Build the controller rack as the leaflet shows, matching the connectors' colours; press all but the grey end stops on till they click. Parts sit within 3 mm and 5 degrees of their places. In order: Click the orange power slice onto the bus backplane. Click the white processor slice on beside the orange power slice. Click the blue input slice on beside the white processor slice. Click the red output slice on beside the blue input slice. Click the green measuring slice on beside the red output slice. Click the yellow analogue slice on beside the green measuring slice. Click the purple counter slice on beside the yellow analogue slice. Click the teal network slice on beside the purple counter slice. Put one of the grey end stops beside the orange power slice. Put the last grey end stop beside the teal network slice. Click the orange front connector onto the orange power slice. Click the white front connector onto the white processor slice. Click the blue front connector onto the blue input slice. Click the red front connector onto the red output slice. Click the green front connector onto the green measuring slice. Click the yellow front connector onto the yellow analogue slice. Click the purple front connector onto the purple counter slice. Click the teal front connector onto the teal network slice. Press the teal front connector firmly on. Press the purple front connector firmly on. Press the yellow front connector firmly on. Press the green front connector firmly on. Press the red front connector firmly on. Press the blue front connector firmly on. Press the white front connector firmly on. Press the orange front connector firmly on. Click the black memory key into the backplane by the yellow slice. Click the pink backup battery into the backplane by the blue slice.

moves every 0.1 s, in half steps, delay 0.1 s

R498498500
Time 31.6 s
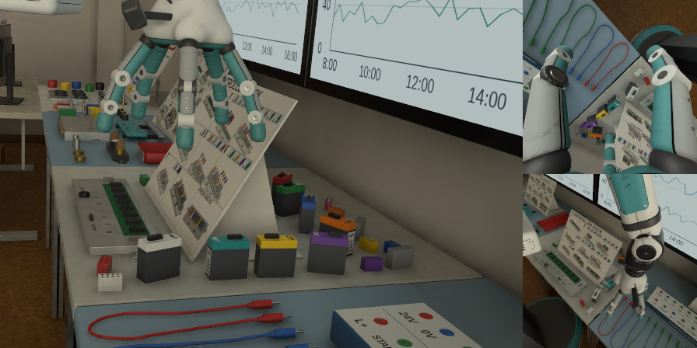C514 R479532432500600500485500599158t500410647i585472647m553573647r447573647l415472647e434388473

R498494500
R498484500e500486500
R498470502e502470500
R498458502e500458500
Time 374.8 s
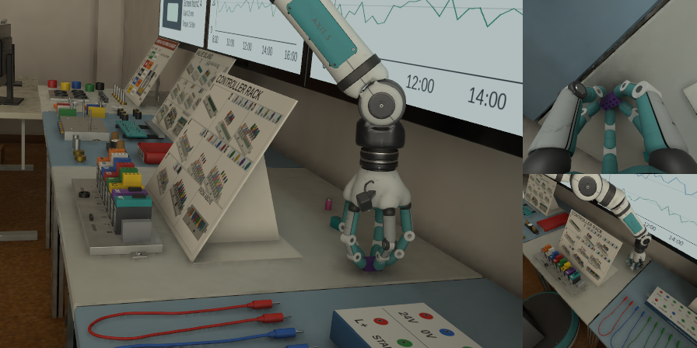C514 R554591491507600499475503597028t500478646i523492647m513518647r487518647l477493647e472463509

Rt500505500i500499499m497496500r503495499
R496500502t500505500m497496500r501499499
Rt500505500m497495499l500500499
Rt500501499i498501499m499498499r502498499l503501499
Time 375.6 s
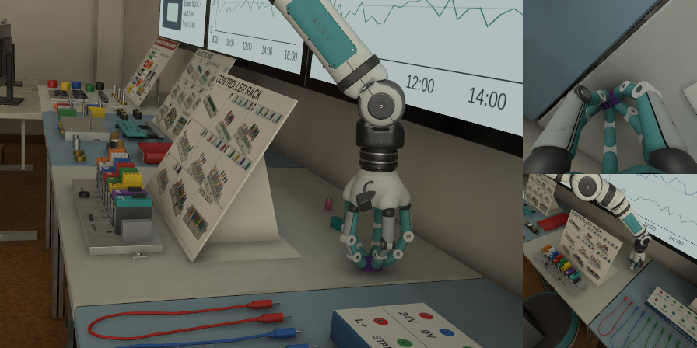C514 R554591491507600499475503597014t500485646i522493646m508513646r492512645l479493646e472464509

R496492500t500519488m486478482
R496484500i474508483r513478483l527508482
R498472500
R498468502
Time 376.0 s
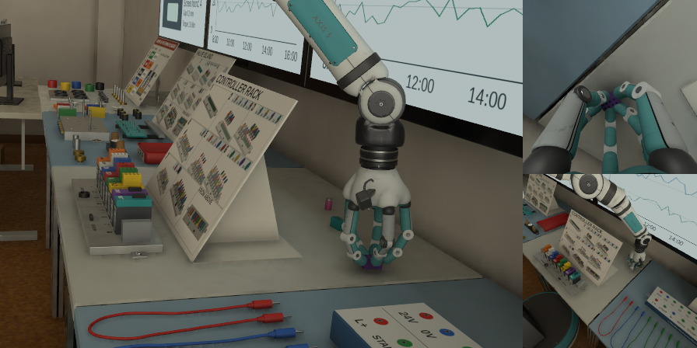C514 R554589491507600499475503597012t500486645i521493645m508512645r493512645l480494646e473461509

R498476502
R498490500500500502500i473507484l527507483
R498496500
hold
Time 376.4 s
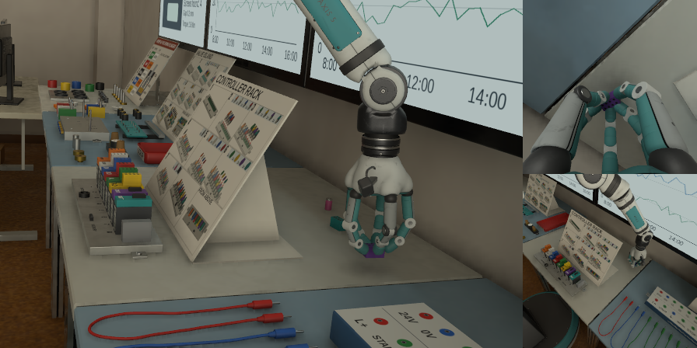C514 R554585491507600499475503597012t500486645i521493645m508512645r493512645l480493646e475454509

R496496500i473507483m488478483r512478483
R492488498
R488478494500502500500
R470468486500502502500l528506482
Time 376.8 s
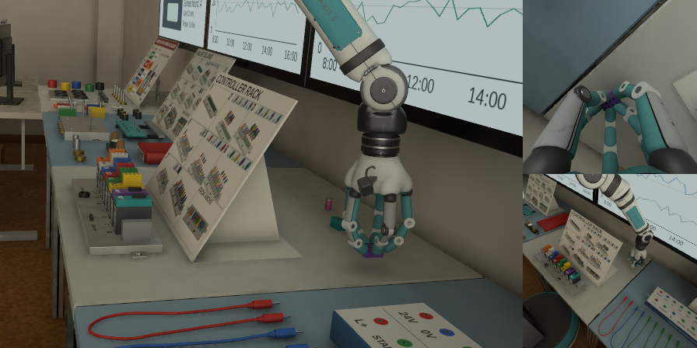C514 R553584491507600499475503597012t500486645i521493645m508512645r493511645l480493646e476452508

R450462477500502504500
R428456467502504504500
R409454459502504506500
R397454453502504506500
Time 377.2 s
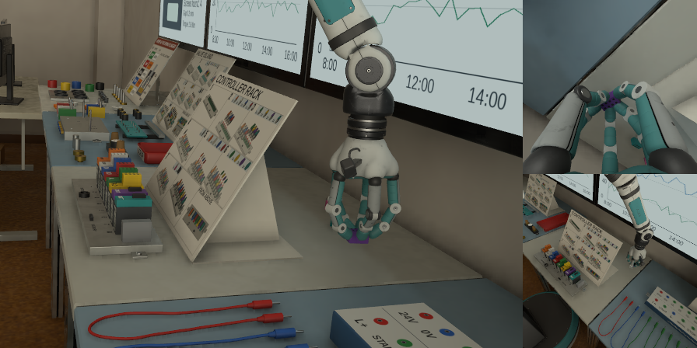C514 R543577486505600499477502597012t500486645i521493645m508512645r493511645l480493646e478435504

R391458453502506506500
R387462459t500520487m489478484r511478484
R386464465500504504500
R384466477500504504500
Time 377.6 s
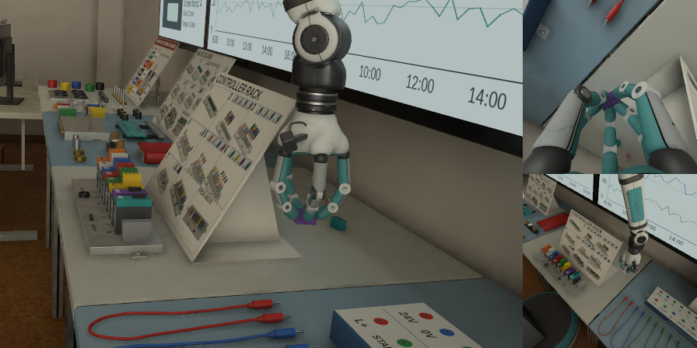C514 R520568476502600500481500598012t500486645i521493645m508512645r493511645l480493646e474415494

R384468491
R390476517
R395484541
R401492563498494500500
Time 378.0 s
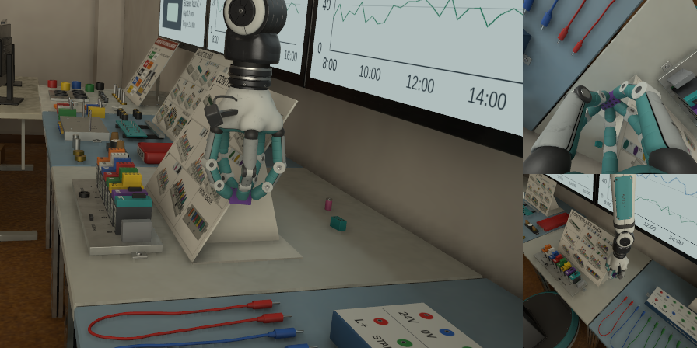C514 R495561474501600500482500598012t500486645i521493645m508512645r493511645l480493646e467402488

R405498579498490498500
R407502587498484498500
R409504587498480498500i472507482m490478484r510478484l528506482
R413508585498482498500
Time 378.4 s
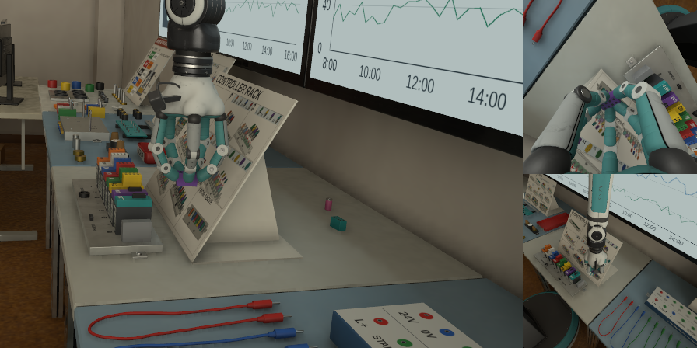C514 R474561490502600499475502597012t500486645i521493645m508512645r493511645l480493646e468396493

R419512583500486496500
R431518569500492496500
R445522553500496498500
R466522534500498498500
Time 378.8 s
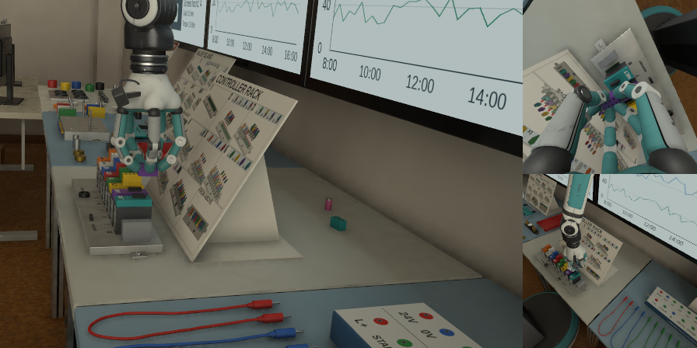C514 R457564507505600498465504594012t500486645i521493645m508511645r492511645l480493646e473401502

R480520518500498498500
R492512506m491478485r509479485l528505482
R496504502
hold
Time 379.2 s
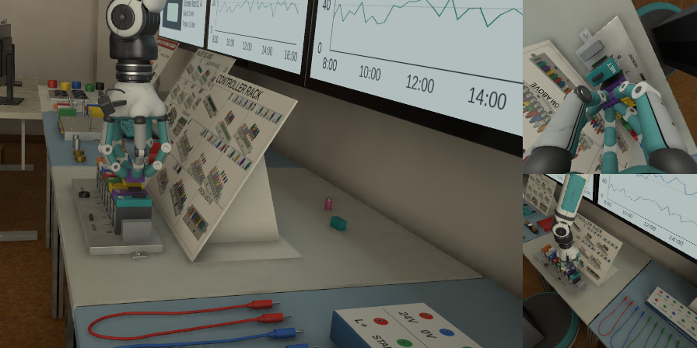C514 R452568512506600497464504593012t500486645i521493645m508511645r492511645l480493646e476408506

hold
hold
R500502502
R500508502
R498510502i471506481
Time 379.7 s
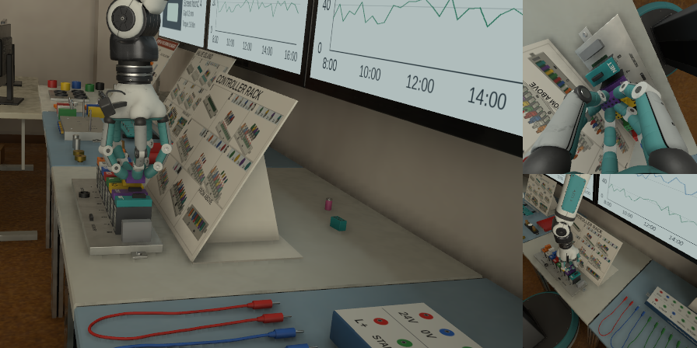C514 R452569512506600498464504593012t500485645i521493645m508511645r492511645l480492646e476408506

R498508500
R498506500
R498508500
R498508500i472506482m492479486r508479486
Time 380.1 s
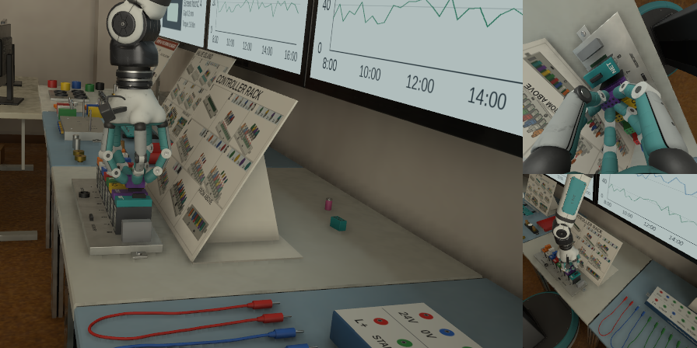C514 R452571513506600498464504593012t500485646i521493645m508511645r492511645l480492646e477411507

R498508498i471507481
hold
hold
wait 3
R498508498
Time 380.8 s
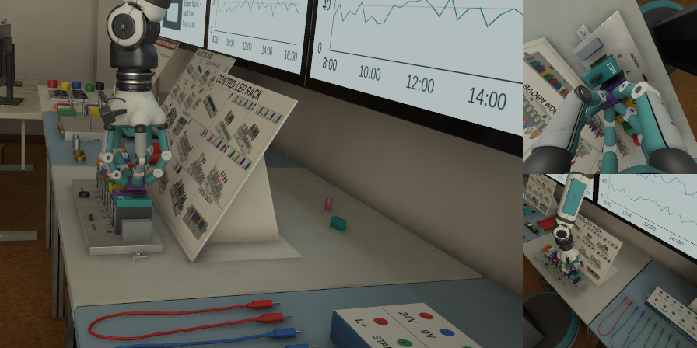C514 R452571513506600498464504593012t500485646i521493645m508511645r492511645l480492646e477412507

R500512500
R500514500
R498514498t501520486i472506482m493479486r507480486
hold
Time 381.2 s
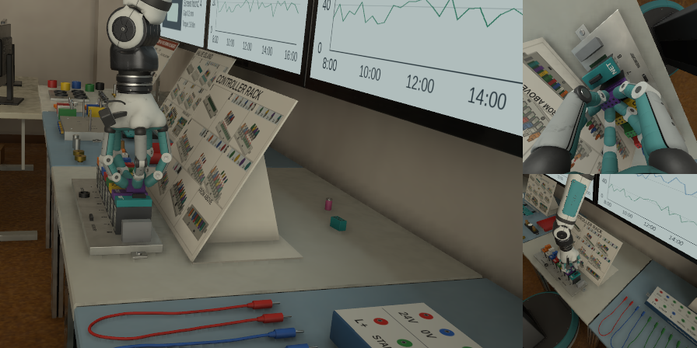C514 R452573513506600498464504593012t500485645i521493645m508511645r492511645l480492646e477413507

Rt500519488i474509483m485479481r515479481l527510482
R500502498
R500498498
hold
R498498500
hold
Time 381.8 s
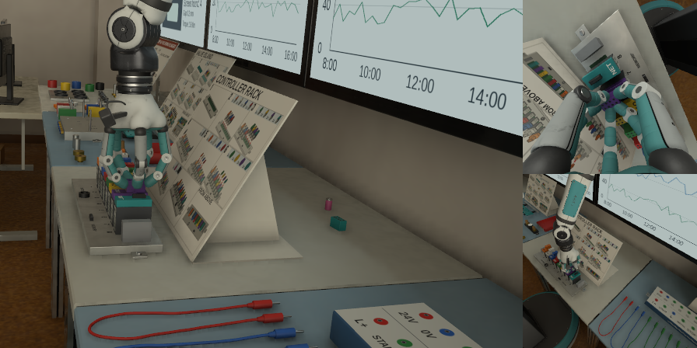C514 R452573513506600498464504593012t500486645i521493645m507512645r493511645l480493646e477413507

hold
Rt500510495i486504493m492488492r507488492l515504493
Rt500499500i499500500m500499500r500499500l501500500
Ri501500500m500501500r500501500l499500500
R500496498
R500496498i499501499m499499499r501499499l501501499
R498494498
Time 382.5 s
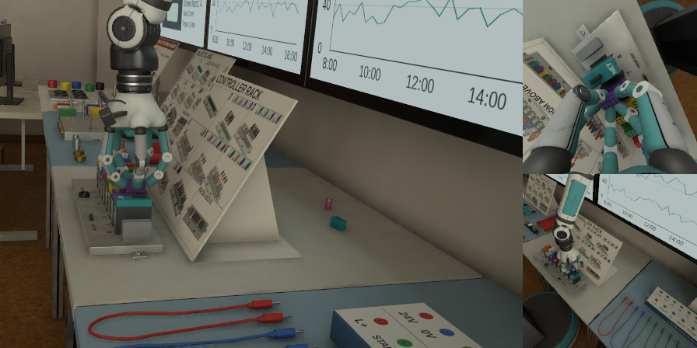C514 R452572513506600498464504593016t500484646i524493646m509514646r492514646l478493646e477412507

R498492498t500497499i502499499m502501499r498501499l498499499
R498490498t500491500i506497500m506506500r494506500l494497500
R498486498t500490501i507497500m508508500r492508500l493497500
R498484498t500493501i505498501r493507501l495498501
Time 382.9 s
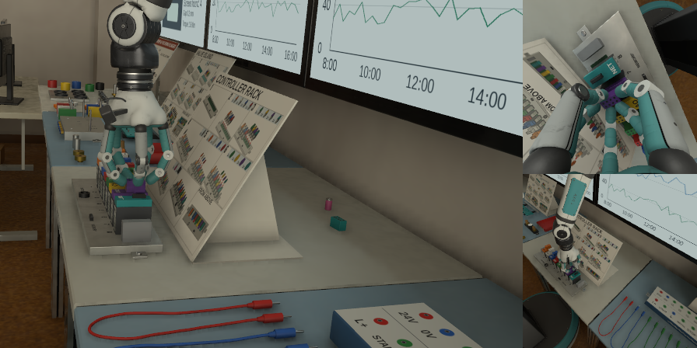C514 R452571512506600498464504593021t500481645i525492645m510515645r491515645l476492646e477411507

R498488500i501499501m503503501r497503501l499500501
R498494500i498500501l502501501
Ri497501500l503501500
Ri497501500l503501500
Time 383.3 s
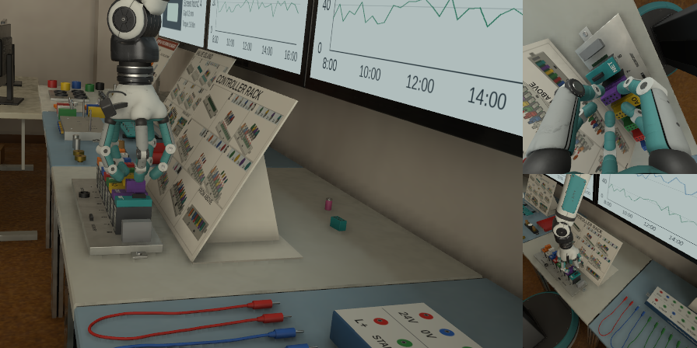C514 R453569512506600498464504593037t500474646i530490647m516522646r485521646l472491647e476408507

Ri497501500
Ri497501500
hold
hold
R506484490500502502500t500496501i503499500m502503500r497504501l496499500
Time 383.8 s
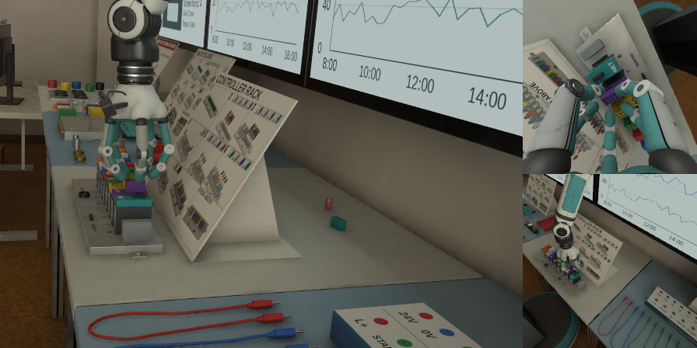C514 R453569512506600498464504593036t500474646i525492647m516521647r485521646l475492647e476408507

R518470476500506502500t500495501i504499500m503504500
R539468452502512502500i504499500r497504500
R559472429504518504500t500498500m501502500
R573480413504522504500
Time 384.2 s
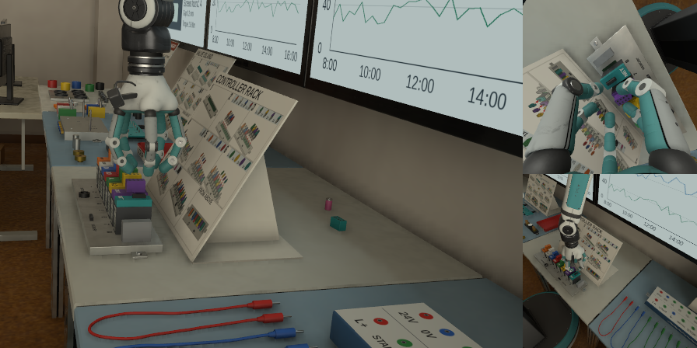C514 R459563505504600498470503595045t500469647i529491647m518525647r482525647l471491647e473402502

R579486407502524504500
R577492411502522504500
R575494419500520502500
R579498425500518502500
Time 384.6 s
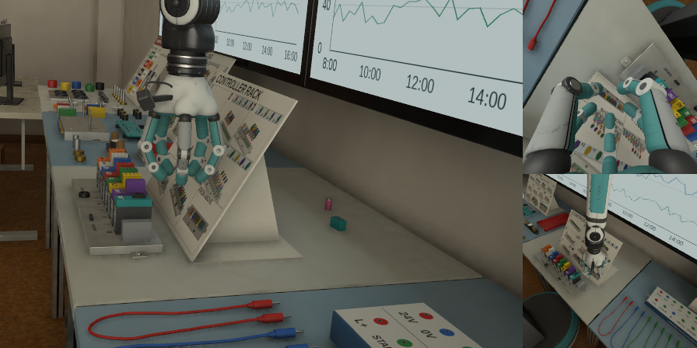C514 R476561485500600500487500599046t500469647i529491647m518525647r482525646l471491647e467397491

R589502425502516502500
R597510435502516502500
R605518455500520502500
R606524485500522502500
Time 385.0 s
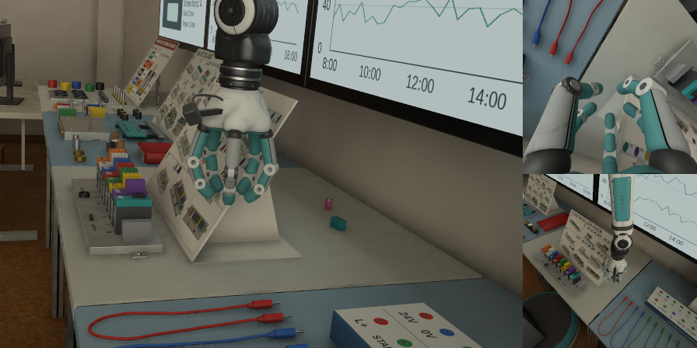C514 R497563470498600501500499600046t500469647i529491647m518525647r482525646l471491647e467402486

R602528511500524502500
R595530541498528500500
R589532565498532498500
R583532585498532498500
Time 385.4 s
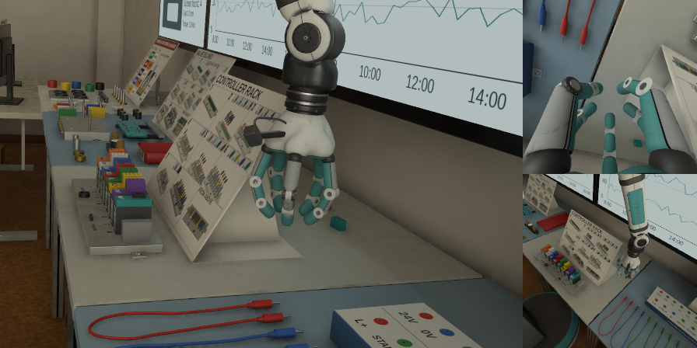C514 R520569475497600501520499598046t500469647i529491647m518525647r482525646l471491647e473417492

R577530595498534498500
R567524603498536496500
R555520609498538494500
R543514617498542490500
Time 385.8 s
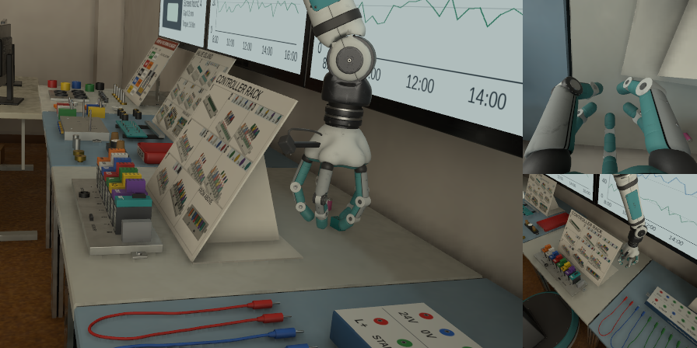C514 R536576497498600500546501589046t500469647i529491647m518525647r482525646l471491647e479429507

R530508622500546488500
R522506622502548488500
R519506618504548486500
R515508606506542486500
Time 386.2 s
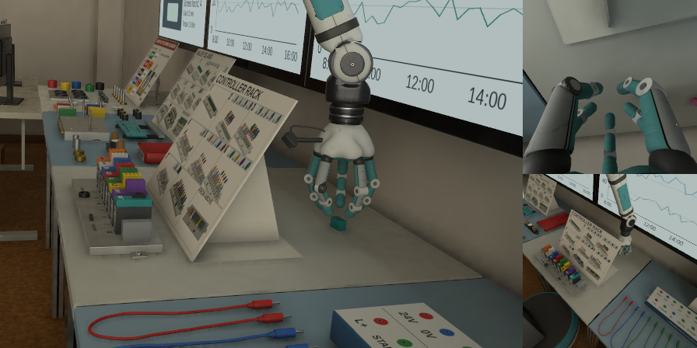C514 R543578523506600499573496568046t500469647i529491647m518525647r482525646l471491647e481432523

R513512586508534488500
R513514560506526492500
R512514536504516496500
R506510518
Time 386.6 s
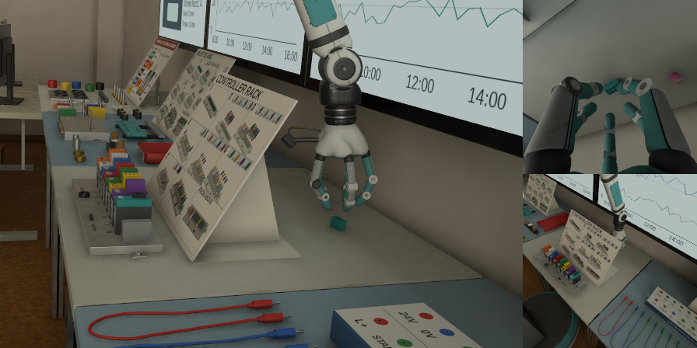C514 R546581541513599501587488548046t500469647i529491647m518525647r482525646l471491647e481434534

hold
hold
hold
hold
R496514496
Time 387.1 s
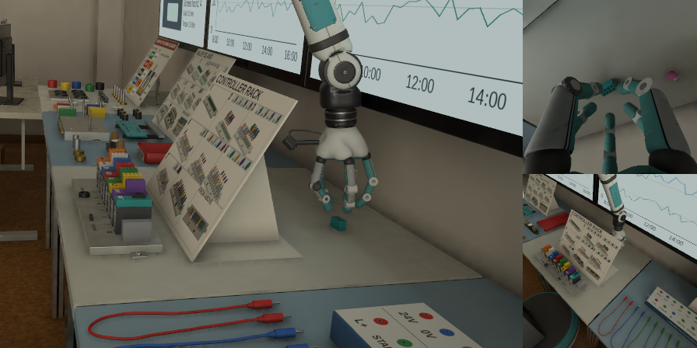C514 R547583542514599501587487547046t500469647i529491647m518525647r482525646l471491647e481436536

R496528496
R494532496
R498526498
R498518500
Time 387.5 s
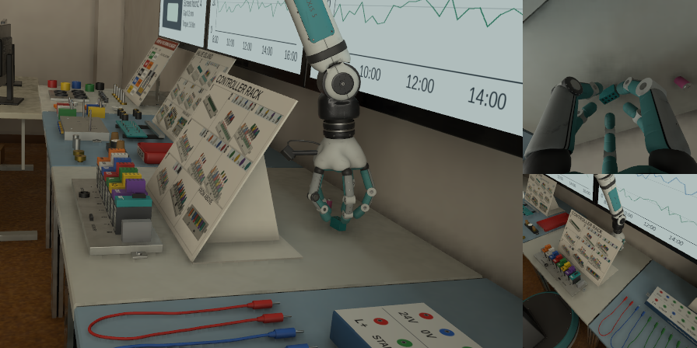C514 R546588542513599501587488547046t500469647i529491647m518525647r482525646l471491647e480441535

R498510500
hold
hold
Rt500502500i498501500m499499500r501499500l502501500
Rt500505500i495502500m497496500r502496500l505502500
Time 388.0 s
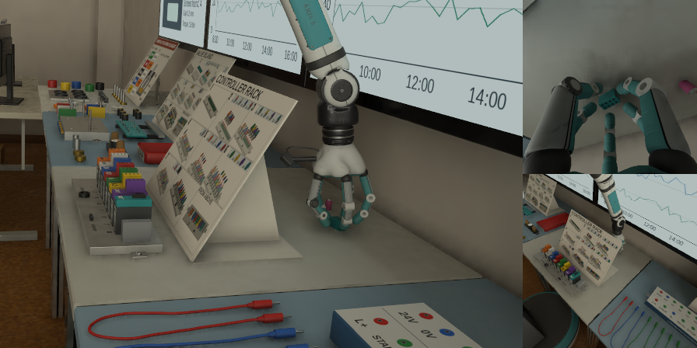C514 R547591542514599501587487547046t500469647i529491647m518525647r482525646l471491647e480445535

Rt500505500
Rt500505500i495501500m497496500r503496500l505501500
Rt500505500i495501500m497496500r503497500l506501500
Rt500505500i495501500m497496500r503497500l505501500
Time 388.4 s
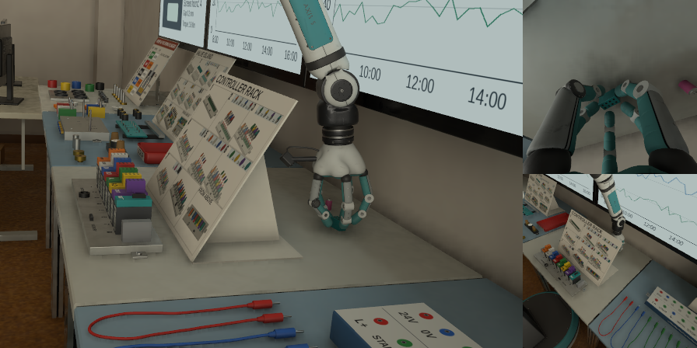C514 R547591542514599501587487547036t500475647i524492647m515521647r484521646l476492647e480445535

Rt500505500i495502500m497496500r503496500l506502500
Rt500505500i500500499m497495500r503496500l501500499
Rt500505500i500500499m497495500r503496500
Rt500505500m497495500r503496500
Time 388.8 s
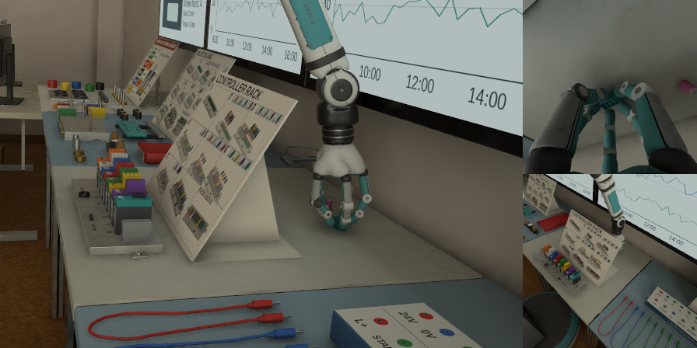C514 R547590542514599501587487547024t500481647i523493647m512516647r487517647l478493648e480445535

Rt500505500m497495500r503496500
Rm498497500r503496500
Rt500500499m500499499r503496500
Rt500506497i494502497m495494496r503495497l506502497
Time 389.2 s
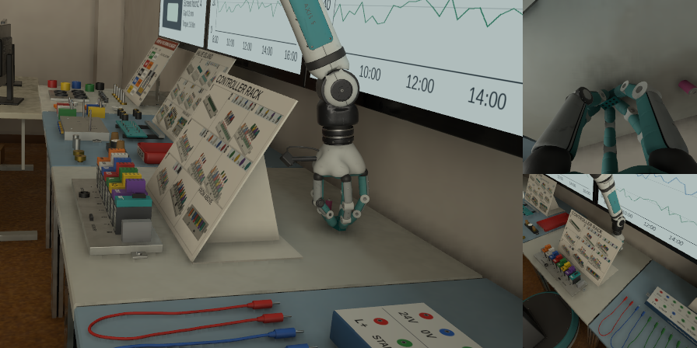C514 R547591542514599501587487547017t500484648i524493647m510514648r490514647l477493647e480445535

Rt500514492i483505491m489484489r509487490l517505491
Rt500521487i473508484m483477481r515479482l526509484
Rt500523486i472508482m483475479r516477481l528509482
R498494498t500522486r514478482l528508482
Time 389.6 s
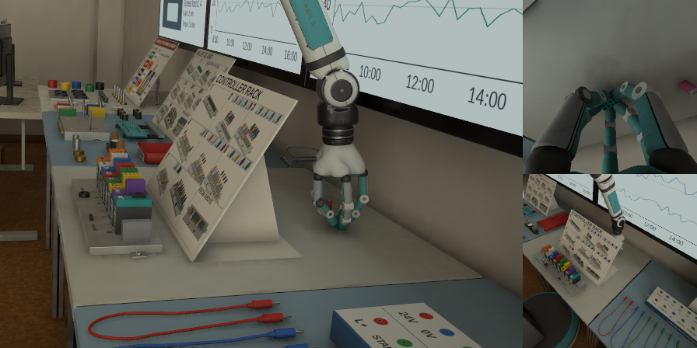C514 R547591542514599501587487547012t500486646i521494646m507512646r492512645l479494646e480445535

R498486498m485476481
R498474500
R500466500
R498478500
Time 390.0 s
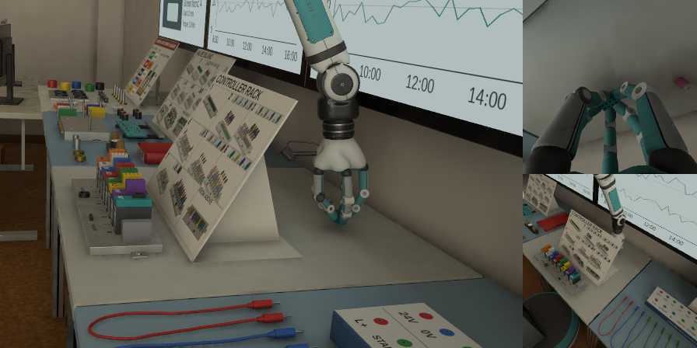C514 R546587542514599501587487547012t500486646i521494646m507512646r493512645l479494646e480442535

R498492498
Rm486476481r512478483l528506482
hold
R498496498
